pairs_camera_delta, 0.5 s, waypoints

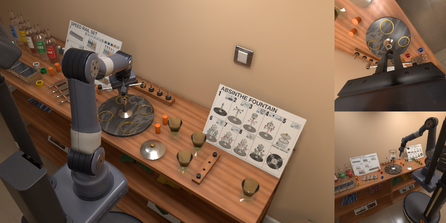R -206 -91 1536, -10 52 85, -91 29 -29, 19. Base. Camera 1290, 0 -71 -71

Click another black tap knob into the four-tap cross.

position x=+0 y=+2 z=+1 rotation rx=+0.2 ry=-0.2 rz=-0.3 grip=-19 | base forward=+0 left=+0 turn_left=+0.0
